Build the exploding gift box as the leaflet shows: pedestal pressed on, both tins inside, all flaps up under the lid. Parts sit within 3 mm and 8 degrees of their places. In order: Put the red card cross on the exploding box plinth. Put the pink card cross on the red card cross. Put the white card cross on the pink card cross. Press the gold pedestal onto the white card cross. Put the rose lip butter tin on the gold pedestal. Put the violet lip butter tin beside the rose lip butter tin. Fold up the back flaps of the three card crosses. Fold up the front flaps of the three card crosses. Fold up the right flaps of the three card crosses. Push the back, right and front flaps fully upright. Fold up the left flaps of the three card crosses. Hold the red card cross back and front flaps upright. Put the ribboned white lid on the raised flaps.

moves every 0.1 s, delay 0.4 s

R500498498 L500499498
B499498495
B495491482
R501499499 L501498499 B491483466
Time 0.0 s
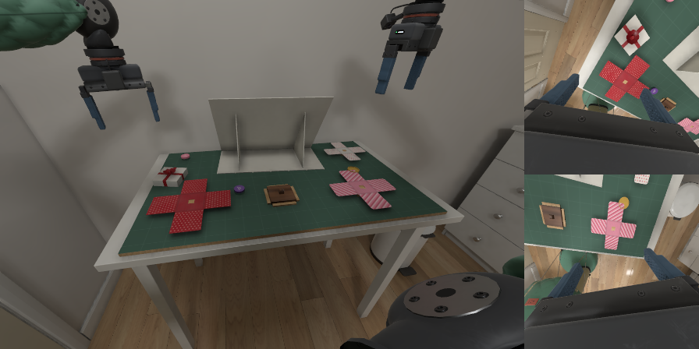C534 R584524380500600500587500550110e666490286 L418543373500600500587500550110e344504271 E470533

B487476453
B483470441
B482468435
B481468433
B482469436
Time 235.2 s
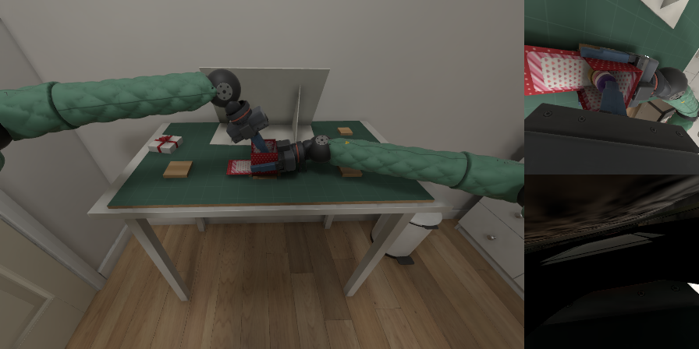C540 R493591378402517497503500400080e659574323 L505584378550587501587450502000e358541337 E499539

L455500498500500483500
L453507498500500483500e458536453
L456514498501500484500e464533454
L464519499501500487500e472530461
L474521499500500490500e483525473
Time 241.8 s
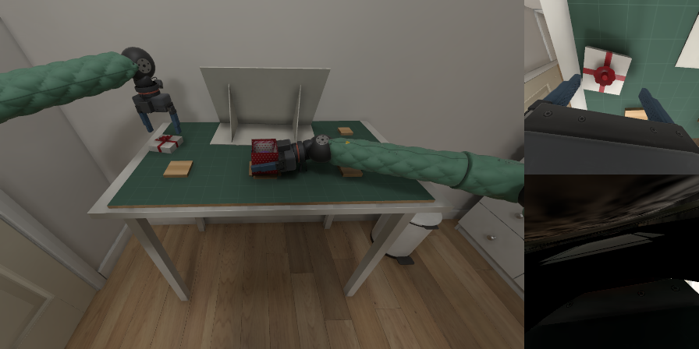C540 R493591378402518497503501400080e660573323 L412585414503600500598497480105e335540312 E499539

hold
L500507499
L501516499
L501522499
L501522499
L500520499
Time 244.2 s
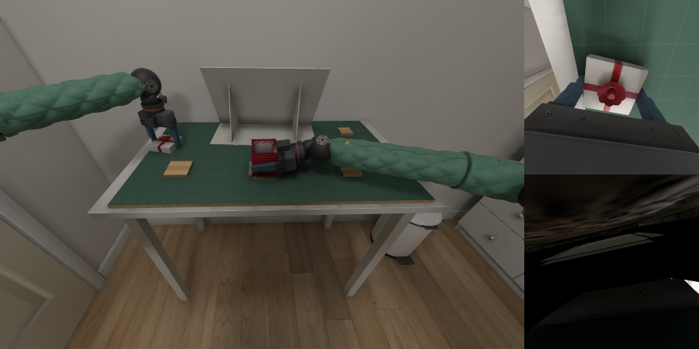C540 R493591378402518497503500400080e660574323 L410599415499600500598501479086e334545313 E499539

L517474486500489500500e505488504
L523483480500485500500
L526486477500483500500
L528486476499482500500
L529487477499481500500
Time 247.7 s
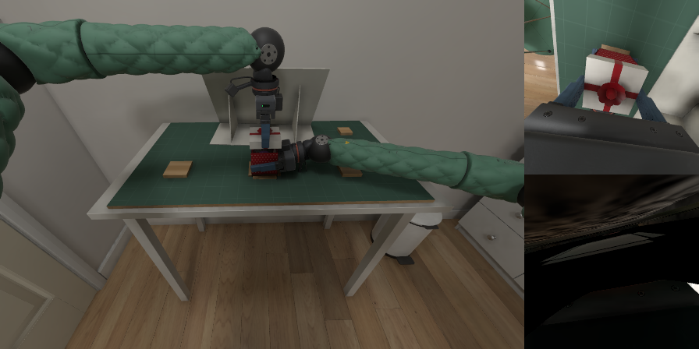C540 R493591378402517497503500400080e659574323 L503572378500600500497500600086e381515345 E499539

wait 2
L499499499
hold
L499500499
L499505499499500501500
L499512498
L499514498
L499512499
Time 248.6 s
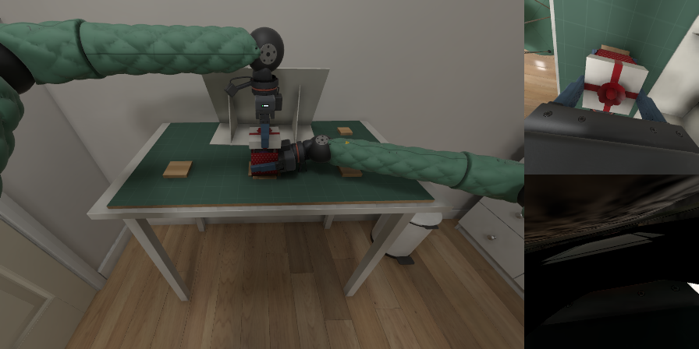C540 R493591378402517497503500400080e659574323 L503572378500600500498500600086e381515345 E499539

L499507499
hold
hold
hold
R499499499500500500520
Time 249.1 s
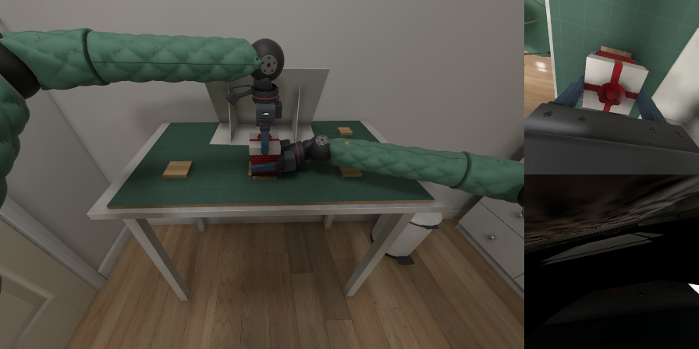C540 R493591378402517497503500400080e659574323 L503579378499600499498501600086e381518346 E499539

hold
hold
hold
R504498499
R514498499
R528499500 L500500499e503502502
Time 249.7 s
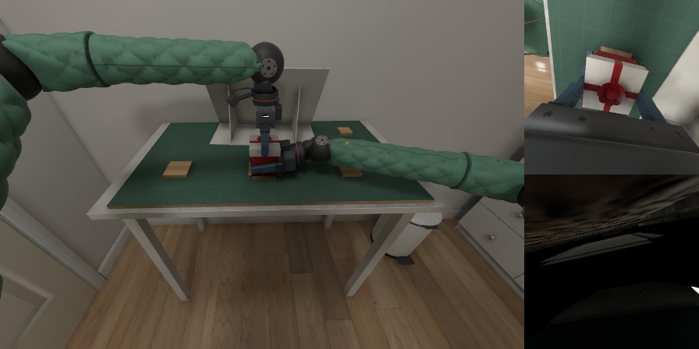C540 R493591378402517497503500400100e659574323 L503579378499600499498501600086e381518346 E499539

R541499500e522503473 L500503499e503503502
R550496500 L500505499
R552492500 L500506499500501499500
R549485501 L500505499
R543475501e519487474
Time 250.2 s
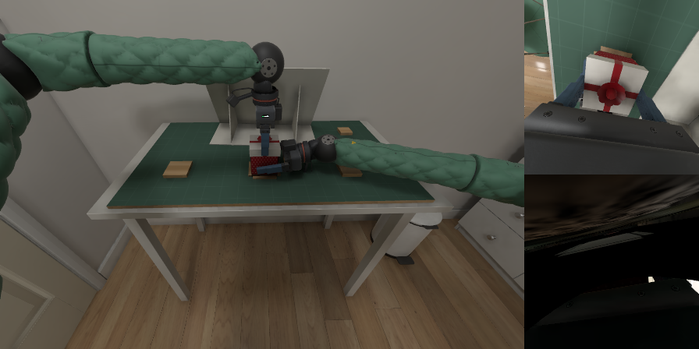C540 R499591378402517497503501400100e663574318 L503579378499600499498501600086e382518346 E499539

R533472500e514485481 L499499499500500500516
R522477499e508492488
R512485500e503499495
R504493500
hold
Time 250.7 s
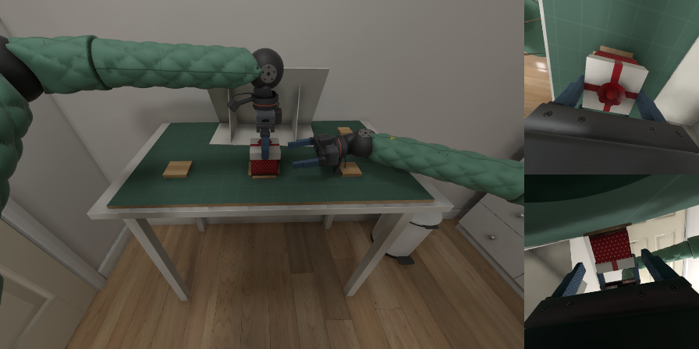C540 R525585379402517498503500400100e677570300 L503582378500600499498501600086e381519346 E499539

hold
hold
hold
hold
L499488499
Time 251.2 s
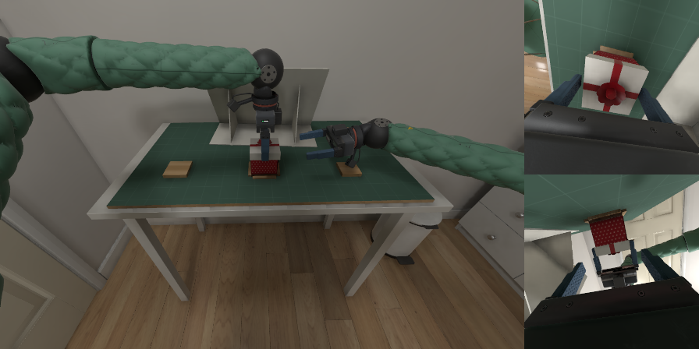C540 R532579379402517497503500400100e680568296 L503582378500600499499501600102e381519346 E499539

L498476499
L493465497
L486462495
L470470491e478490484
L456480487
L448487485
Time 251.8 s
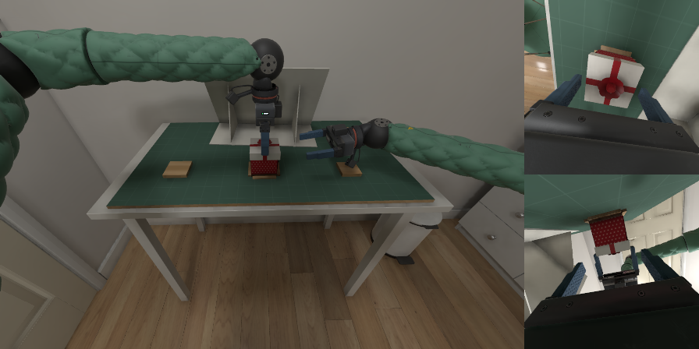C540 R532579379402517497503500400100e680568296 L503575378500600499499501600102e381517346 E499539

L448489485
L460493488
L474495492
L487497496
hold
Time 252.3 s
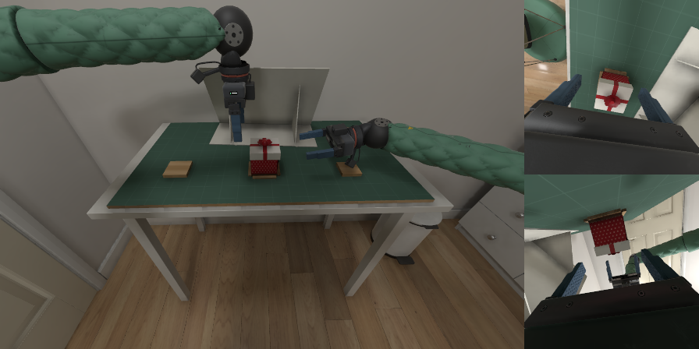C540 R532579379402517497503500400100e680568296 L483563373500600499499501600102e366513335 E499539

hold
R499498499
hold
hold
L508500501e510498508
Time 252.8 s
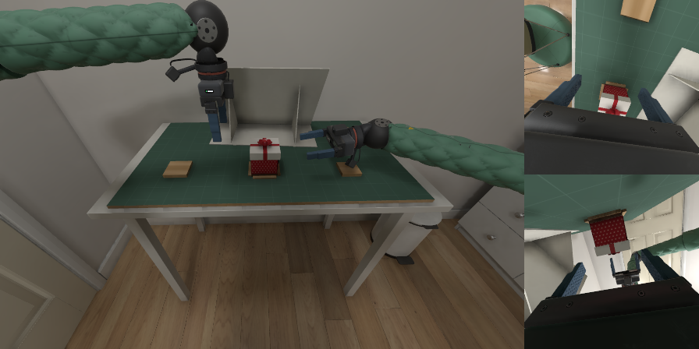C540 R533579379402517497503500400100e680568296 L474562371500600499499501600102e355515328 E499539

L519502504
L533504508
L543505512501499500500
L549506513
L545508511e544500527
L535514508e535503521
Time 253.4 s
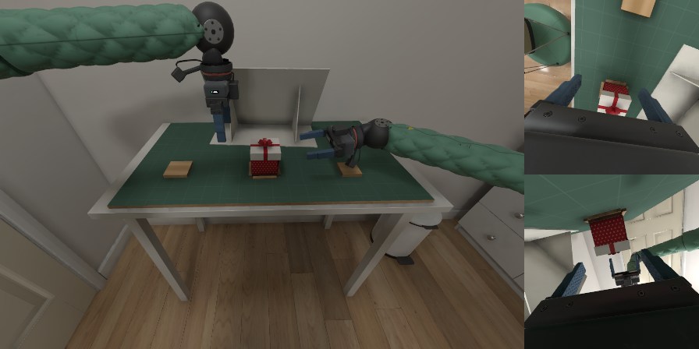C540 R533579379402517497503500400100e680568296 L478563371500600499499501600102e359514330 E499539

L521520505
L508526502
L502528500
L499524499
L499517498
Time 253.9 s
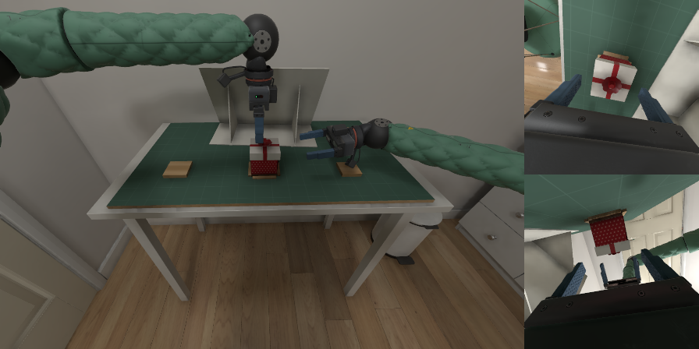C540 R532579379401517497503500400100e679568296 L501569378499600499498501600102e380513344 E499539

L499508499
hold
hold
L499499499500500500481
hold
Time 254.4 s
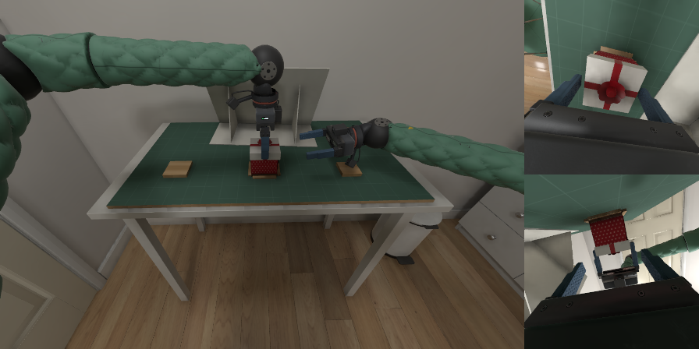C540 R532579379402517497503500400100e680568296 L503581378500600500498500600102e381519346 E499539

hold
L500498499
L500498499500500500493
hold
hold
hold
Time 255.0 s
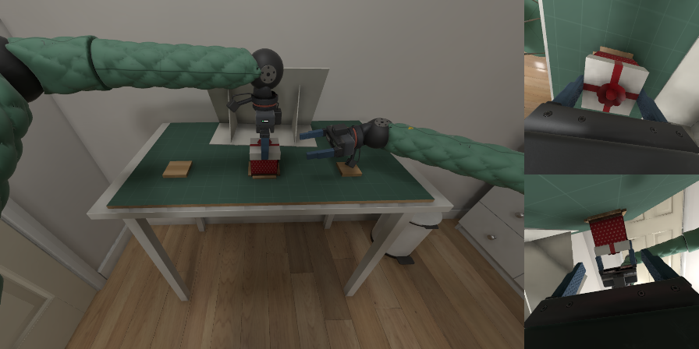C540 R532579379402517497503500400100e680568296 L503582378500600500498500600088e381519346 E499539

hold
L498498499
hold
L498499499
L498499499
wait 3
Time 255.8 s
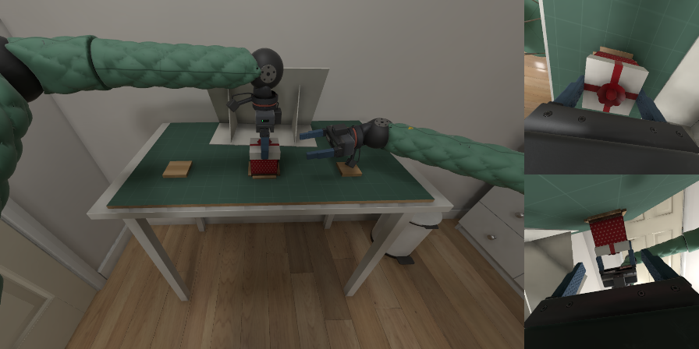C540 R532579379402517497503500400100e680568296 L503582378500600500498500600086e381519346 E499539

hold
L498499500
hold
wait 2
L498499499500500500516
hold
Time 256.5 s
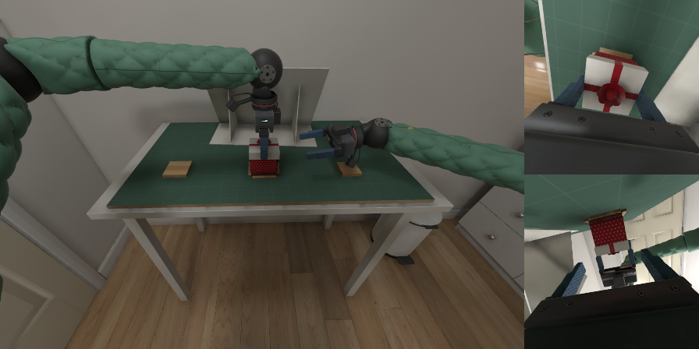C540 R532579379402517497503500400100e680568296 L502582379500600500498500600086e381519346 E499539

L499499499
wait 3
L499487499
L498475499e502490498
L494466497e498486495
L486463495e492487491
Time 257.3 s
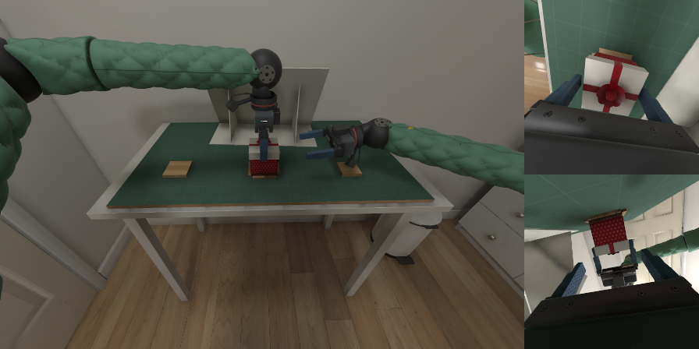C540 R532579379402517497503500400100e680568296 L502582379500600499498501600102e380520346 E499539

L470469491
L455480487
L449488486
L450490486
L460492488e470504479
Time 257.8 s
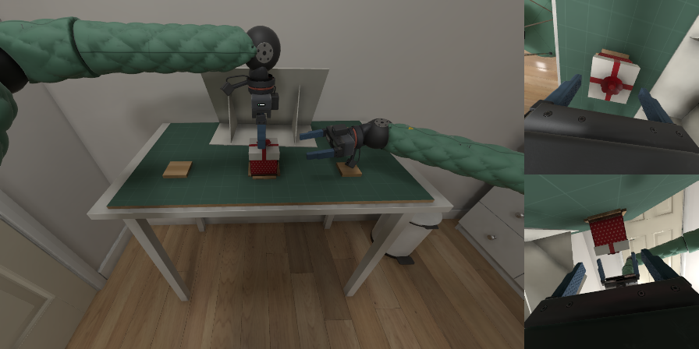C540 R532579379402517497503500400100e680568296 L499570378500600500498500600102e378513343 E499539

L473495491
L486497495
hold
hold
hold
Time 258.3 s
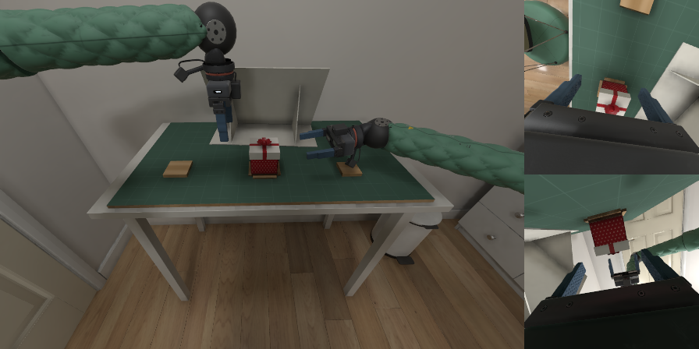C540 R532579379402517497503500400100e680568296 L476562372500600500498500600102e358514329 E499539

hold
hold
hold
hold
hold
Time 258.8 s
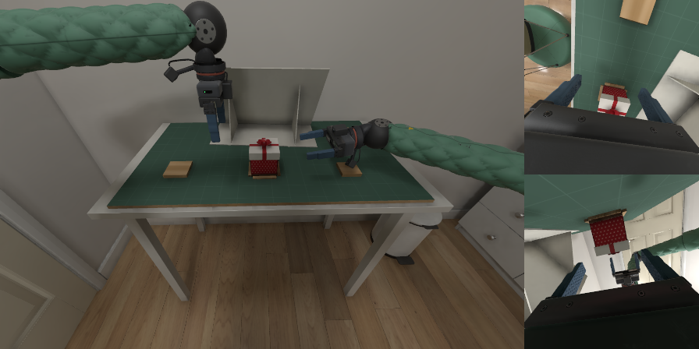C540 R533579379402517497503500400100e680568296 L473562371500600499498501600102e355514327 E499539

hold
hold
hold
hold
hold
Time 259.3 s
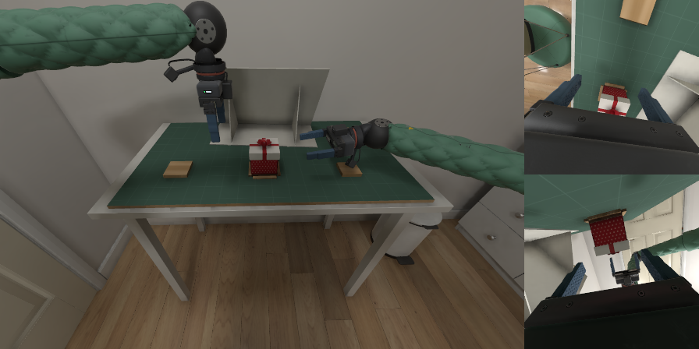C540 R532579379402517497503500400100e680568296 L473562371500600499498501600102e355514327 E499539

hold
hold
hold
hold
hold
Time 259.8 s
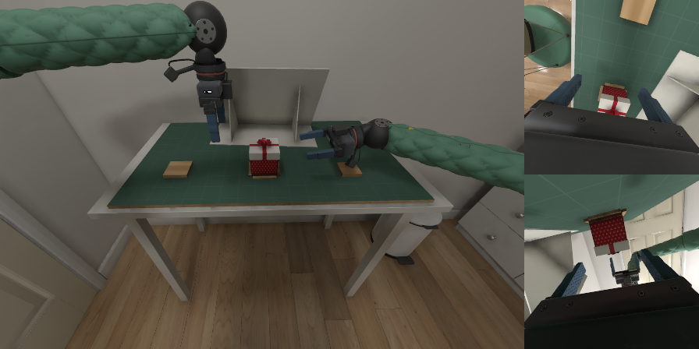C540 R532579379402517497503500400100e680568296 L473562371500600499498501600102e355514327 E499539

done
